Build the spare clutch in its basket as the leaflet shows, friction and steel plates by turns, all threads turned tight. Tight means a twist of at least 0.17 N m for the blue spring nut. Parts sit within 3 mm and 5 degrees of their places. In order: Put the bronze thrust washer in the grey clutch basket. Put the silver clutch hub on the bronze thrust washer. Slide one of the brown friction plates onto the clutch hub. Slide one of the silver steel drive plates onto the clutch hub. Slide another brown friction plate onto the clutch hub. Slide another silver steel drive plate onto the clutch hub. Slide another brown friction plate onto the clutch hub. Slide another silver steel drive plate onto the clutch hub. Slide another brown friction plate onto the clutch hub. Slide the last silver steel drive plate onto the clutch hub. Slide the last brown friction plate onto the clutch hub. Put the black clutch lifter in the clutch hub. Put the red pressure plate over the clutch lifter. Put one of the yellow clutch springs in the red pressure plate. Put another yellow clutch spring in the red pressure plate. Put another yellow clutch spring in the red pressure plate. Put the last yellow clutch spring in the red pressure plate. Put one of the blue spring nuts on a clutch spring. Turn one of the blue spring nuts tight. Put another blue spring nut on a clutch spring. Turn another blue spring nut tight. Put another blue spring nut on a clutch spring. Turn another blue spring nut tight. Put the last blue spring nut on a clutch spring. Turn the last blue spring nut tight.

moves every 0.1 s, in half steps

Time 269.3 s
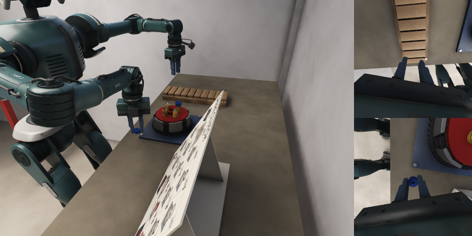C532 R463622426500600500599500515023e435556356 L498603524500600500444500417030e444553575

R528476522500428500500e519476527
R530476521500428500500
R527478521500428500500
R530474521501428499500
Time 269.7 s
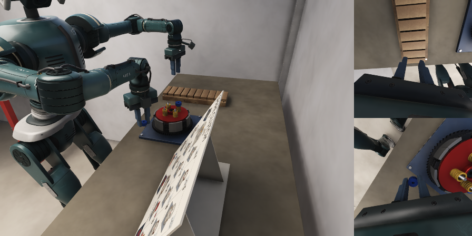C532 R469616430500600500577500564023e439552362 L498603524500600500444500417030e444553575

R528476522501426499500
R528476522500426500500
R528476522500428500500e513488528
R530476521501428501500e512486526
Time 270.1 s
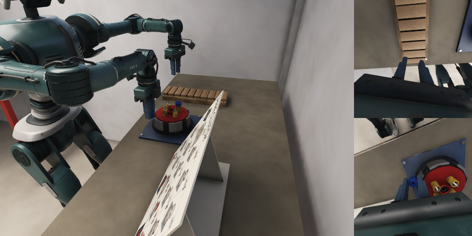C532 R475611435500600500533500594023e442550368 L498603524500600500444500417030e444553575

R528478520500426500500e510488525
R527478521500426500500e510488528
R528476522500426500500
R530474521500428500500
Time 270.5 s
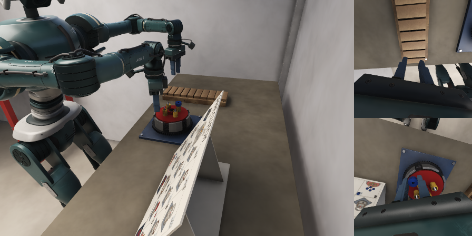C532 R481606440500600500478500598023e444548374 L498604524500600500444500417030e444553575

R527476521503428500500
R525480520501432501500
R522490517500444500500
R516500512500458500500
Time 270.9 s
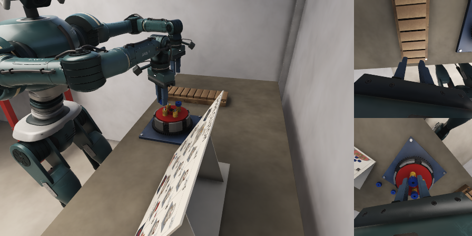C532 R486603444500600500438500578023e446547380 L498604524500600500444500417030e444553575

R509506508501476499500
R503508503501490499500
R500506500500496500500
hold
